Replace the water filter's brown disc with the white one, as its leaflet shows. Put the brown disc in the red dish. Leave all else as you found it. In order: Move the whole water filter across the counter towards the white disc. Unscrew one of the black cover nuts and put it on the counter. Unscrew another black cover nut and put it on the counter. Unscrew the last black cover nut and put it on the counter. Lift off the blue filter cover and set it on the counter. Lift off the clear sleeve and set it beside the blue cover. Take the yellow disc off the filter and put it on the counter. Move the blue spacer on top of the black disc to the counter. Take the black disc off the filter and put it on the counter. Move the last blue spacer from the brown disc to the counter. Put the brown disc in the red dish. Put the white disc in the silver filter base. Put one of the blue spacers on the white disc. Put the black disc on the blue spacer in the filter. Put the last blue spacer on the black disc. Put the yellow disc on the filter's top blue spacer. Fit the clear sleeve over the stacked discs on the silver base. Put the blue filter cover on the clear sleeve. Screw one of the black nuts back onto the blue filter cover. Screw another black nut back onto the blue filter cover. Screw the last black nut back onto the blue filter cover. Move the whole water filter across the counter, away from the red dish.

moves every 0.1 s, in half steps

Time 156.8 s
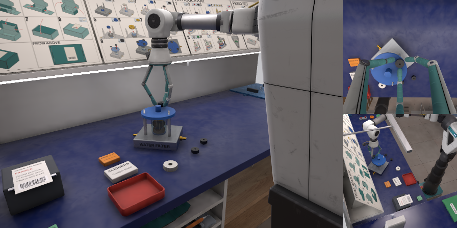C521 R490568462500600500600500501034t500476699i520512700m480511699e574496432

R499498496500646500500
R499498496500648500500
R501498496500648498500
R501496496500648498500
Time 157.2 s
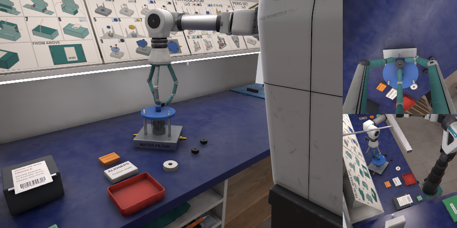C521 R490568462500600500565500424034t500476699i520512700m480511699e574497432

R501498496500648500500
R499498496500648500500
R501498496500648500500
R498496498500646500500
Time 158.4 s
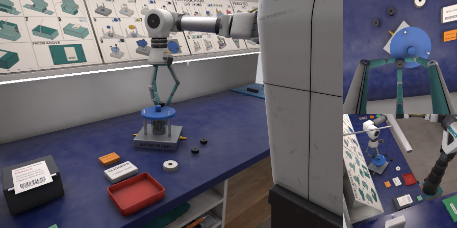C521 R490568462500600500400500503034t500476699i520512700m480511699e574500431

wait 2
Rt500502500i497498500m502499500
R501498496500496500500t500505500i495497500m504498500
R501498496500494500500m504498500
R501498496500490500500t500505500i495497500m504498500
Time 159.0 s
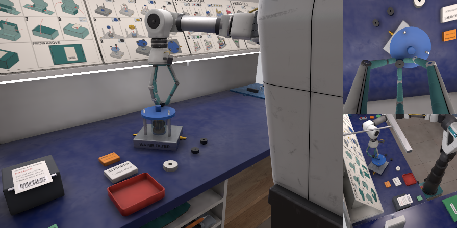C521 R490568462500600500400500503027t500480699i517510700m482510699e574501431

R501496496500490500500t500505500i499499500m504498500
R500496498500488500500t500501500i498499499m501499500
R500496498502480500500t500505498i492495497m508496497
R498498498502440500500t500510496i485491494m514492494
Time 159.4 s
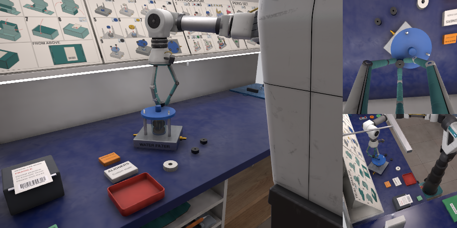C521 R490568462500600500400500495024t500482700i516509700m484509700e574500431

R499496496502398500500t500509497i486492495m513493495
R499496496500364500500
R498496498500354500500i488493496m512494496
R498496498500350500500
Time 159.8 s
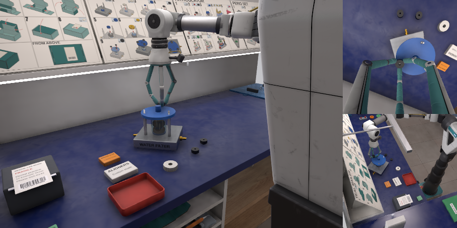C521 R490568462500600500426500433022t500483699i514509699m484508699e574500431

R499496496500350500500t500510497i486492495m514493495
R499496496500350500500t500511496i484491494m516492494
R499496496500350500500t500513495i483490493m518492493
R499496496500350500500t500513496
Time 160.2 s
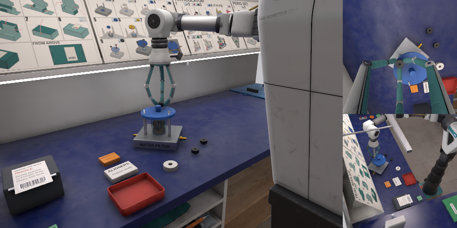C521 R490568462500600500506500400021t500483699i514508699m485508699e574499432

R499496496500350500500t500512496
R499496494500350500500
R499496494500350500500
R499496494500350502500
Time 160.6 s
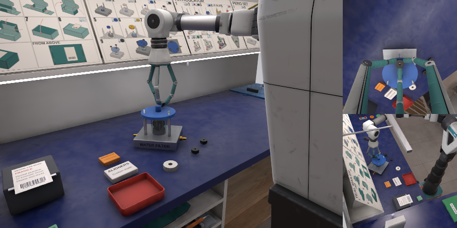C521 R490568462500600500582499442021t500483698i515508699m485509699e574498432

R499496494500350502500
R501496494500350502500
R501496494500350500500i481491493m516491494
R501496494500350500500
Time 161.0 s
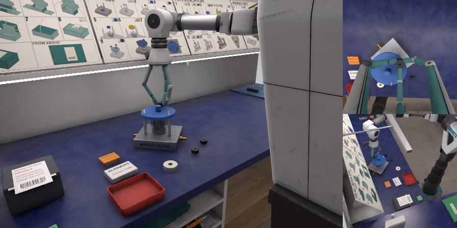C521 R490568462500600500596500527021t500483698i515508699m485509699e574497432

R501496494500350500500
R501496494500350500500
R501496494500350500500
R501496496500350500500
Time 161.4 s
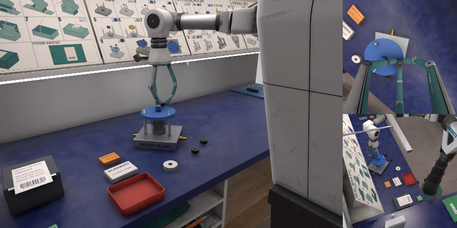C521 R490568462500600500549500587021t500483698i514509699m485509699e574496432

R501496496500350500500
R503496496500350500500
R503496496500360500500
R501496496500400500500i483490493m518491493
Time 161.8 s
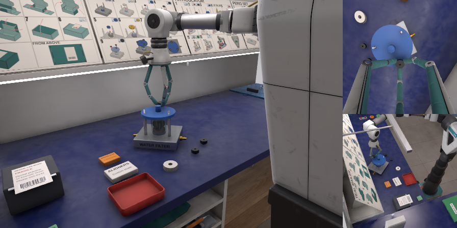C521 R490568462500600500453500588021t500483698i514509699m484508699e574496432

R500496498500448500500
Rt500507498i488493496m513495496
hold
Ri488494496
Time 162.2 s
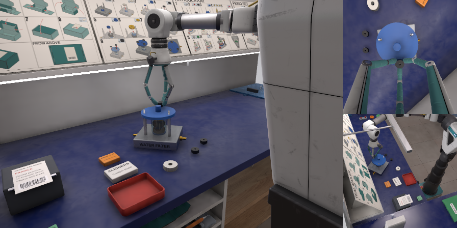C521 R490568462500600500434500576022t500483699i514509699m484509699e574495432

Rt500506499i491495497m510496497
R501496496500504500500t500502499i497498499m503498499
R501496496500508500500t500499500i501500500m499500500
R501496496500522500500i501501500m499501500
R501496496500540500500t500498500i501501500m499501500
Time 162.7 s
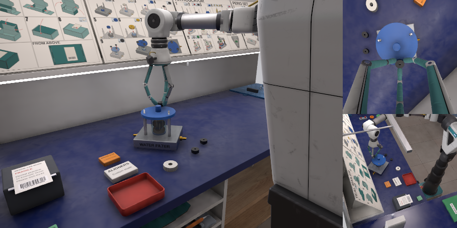C521 R490568462500600500438500579025t500481699i516509700m483510699e575495432

R501498496500576500500t500498500i501501500m498501500
R500498498500610500500t500497500i502502500m497501500
R500498498500632500500t500499500
R498496498500642500500t500499500i503502500e500496500
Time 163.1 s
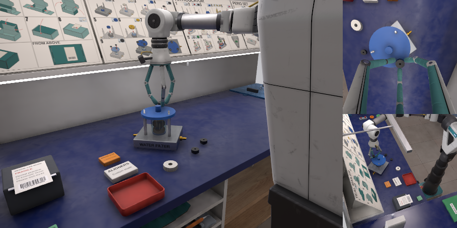C521 R490568462500600500490500599031t500479699i518511700m480511699e575496432

R499496496500644500500t500498501i502501500m499501500
R499496496500644500500
R501498496500644500500
R501498496500644500500t500499500
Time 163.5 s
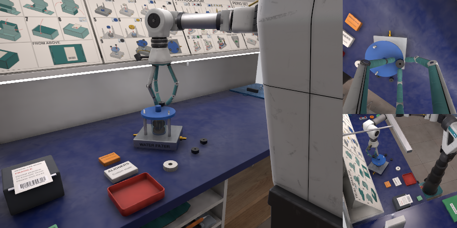C521 R490567462500600500568500573034t500477700i520512700m479512700e574495432

R501498496500644500500
R499498496500644500500
R499498496500644498500
R498496498500644498500
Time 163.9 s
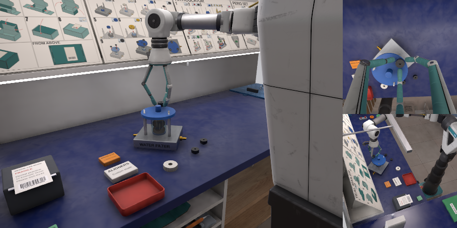C521 R490568462500600500600500496035t500476700i520512700m479512700e574496432

R500496498500642500500
R500496498500642500500
R501498496500644500500
R499498496500644500500
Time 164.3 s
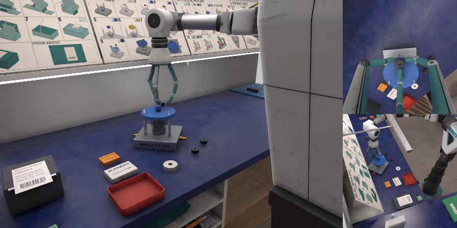C521 R490568462500600500562500422035t500476700i520512700m479512700e574497432

R499498496500644500500
R499498496500644498500
R501498496500644498500
R499498496500644498500
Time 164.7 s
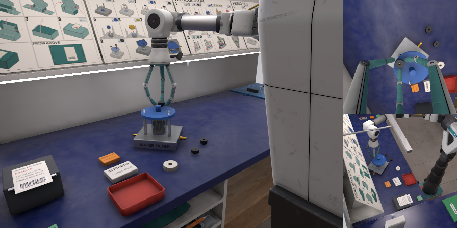C521 R490568462500600500481500402035t500476700i520512700m479512700e574498432

R500496498500644500500
R500496498500636500500
R500496498500596500500
R499498496500550500500
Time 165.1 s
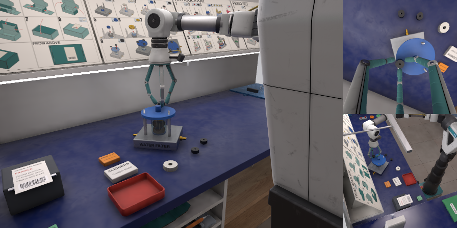C521 R490568462500600500417500444035t500476700i520512700m479512700e574499432

hold
hold
hold
Rt500503500i497498500m503499500
R500496498500496500500t500505500i495497500m504498500
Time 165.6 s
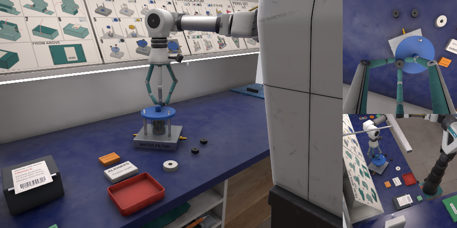C521 R490568462500600500414500450031t500478700i519511700m481511699e574499432

R500496498500494500500t500505500m504498500
R501496496502492500500t500505500i495497500m504497500
R501498496502490500500t500505500i499499500m504497500
R501498496502488500500t500501500m504497500
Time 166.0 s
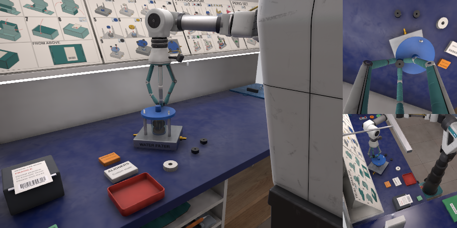C521 R490568462500600500416500445024t500482700i516510700m484509700e574499432

R498498498500478500500t500505498i493495497m506497498
R498498498500442498500t500509496i487491495m512494495
R499498496500398498500t500511496i486491495m513494495
R499496496500368500500
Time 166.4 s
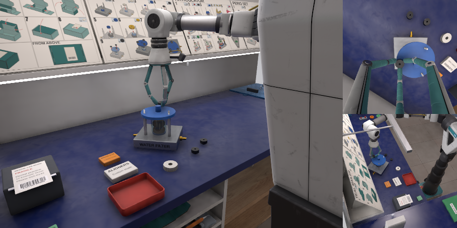C521 R490568462500600500444500417022t500483699i515509700m485509699e574499432

R499496496500356500500
R499496496500352500500m513493495
R499496496500352500500t500512496i485490494m515492494
R499496496500352500500t500513496i483489493m516491494
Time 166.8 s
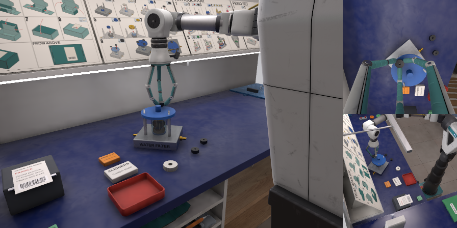C521 R490568462500600500527500404022t500483699i515509700m485508699e574498432

R499496496500352500500t500514496i482488493m517491494
R499496496500352500500
R499496496500352500500
R499496496500352500500
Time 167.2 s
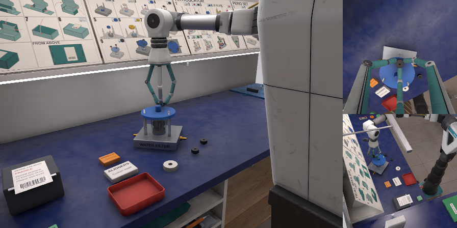C521 R490568462500600500592500460021t500483699i515509700m486509699e574497432

R499496496500352502500
R499496496500352502500
R501496496500352500500
R501494494500352500500
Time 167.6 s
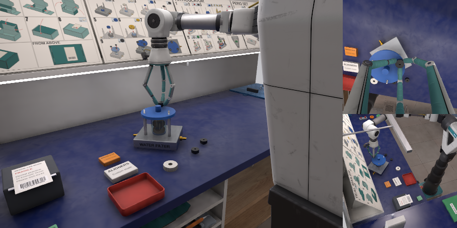C521 R490568462500600500589500545021t500483699i515509700m485509699e574496432

R501494494500352500500
R501494496500352500500
R501494496500352500500
R501494496500352500500
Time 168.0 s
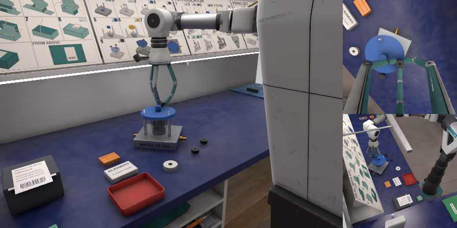C521 R490567462500600500522500598021t500483699i515509700m486509699e574496432

R501492496500354500500
R501496496500354500500
R501496496500360500500
R501496496500400500500
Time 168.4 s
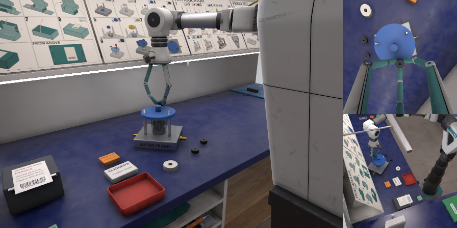C521 R490567462500600500441500581021t500483699i515509700m486509699e574495432

Rt500513496m516489493
hold
Rt500509497i487491495m511492495
Rm511492496
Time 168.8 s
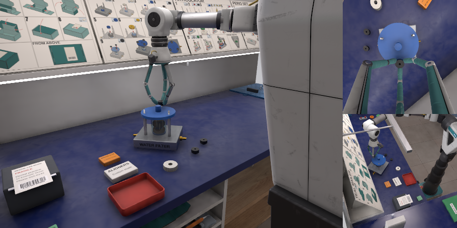C521 R490567462500600500431500572022t500483699i515509700m485509699e575495432

R498494498
R498478498
R502458498
R517438507500512500500
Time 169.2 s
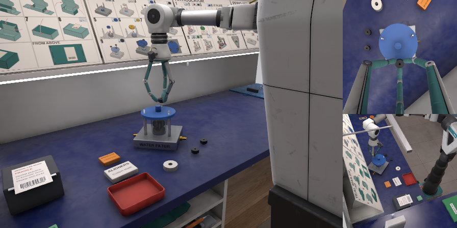C521 R490563462500600500431500572022t500483699i515509700m485509699e574494432

R537434521500524500500
R569456545500542500500
R594490566500552500500
R605536572500560498500
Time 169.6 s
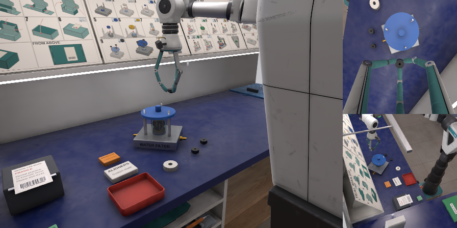C521 R502557471500600500451500587022t500483699i515509700m485509699e582490433

R599574567500560498500
R571608548500560498500
R544628528500560500500
R519636510502560500500
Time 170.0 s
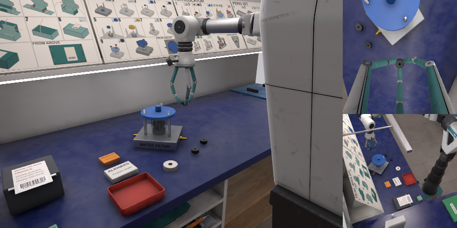C521 R514576479500600499485501599022t500483699i515509700m485509699e590497432

R506630501502560500500
R501614496502552500500e491546492
R499594496502542500500
R501566496502526500500
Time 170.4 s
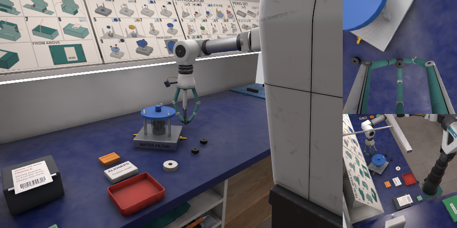C521 R514595480500600500515500599022t500483699i515509700m485509699e588506431

R500542498
R501520496
hold
hold
hold
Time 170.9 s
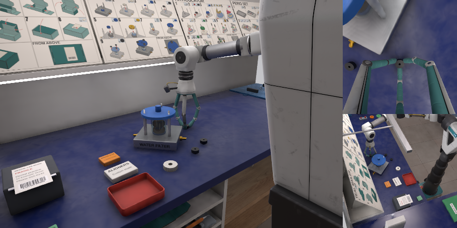C521 R515600480500600500518500598022t500483699i515509699m485509699e588508431

R501498496500496500500t500507499i491494497m509495497
R498498498500494500500t500502499i497498499m503498499
R498498498500494500500t500499500i501500500m499500500
R498496498500496500500t500499500i501501500m499501500
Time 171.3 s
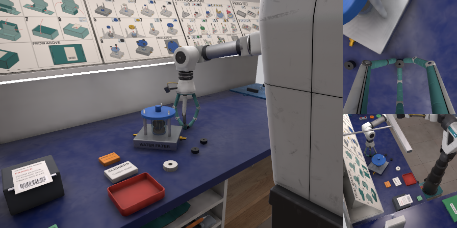C521 R514600480500600500515500599025t500481699i516510700m484509699e587508431

R501494496t500498500i502501500m499501500
R501488496t500498500i502501500m498501500
R501472496t500495500i505503500m495503500
R498450498
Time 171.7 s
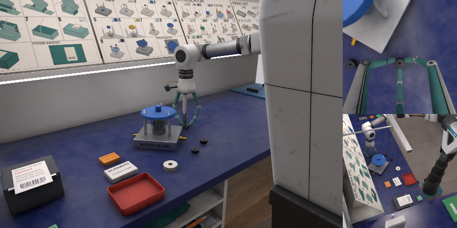C521 R515597479500600500515500599033t500477699i520512700m480511699e588507431

R498418498t500497500
R499392496
R497370493t500499500i501500500
R491360484
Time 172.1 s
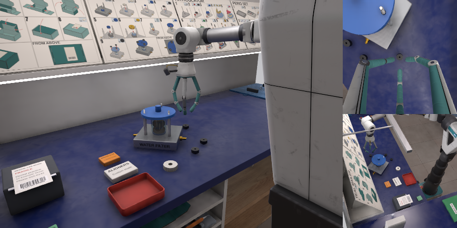C521 R514579479500600500515500599037t500475699i522513700m478513699e590501432

R472362464500502500500
R450376442
R427408413498504500500
R409440396
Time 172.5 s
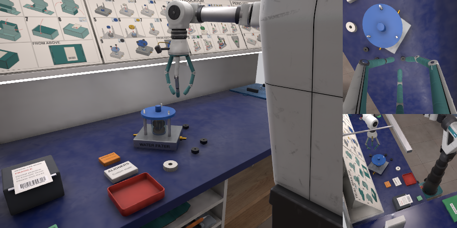C521 R505560469499600500516500599038t500475699i522513700m478513699e588492433

R403470386
R406488391500502498500
R425502411
R447508435500502500500
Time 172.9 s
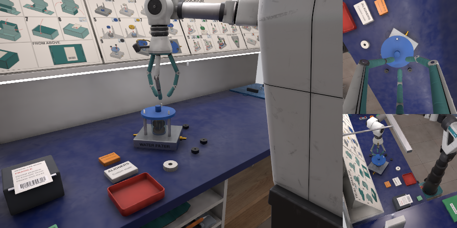C521 R490558452500600500518499598038t500475699i522513700m478513699e578492432

R472510464
R489506484
hold
hold
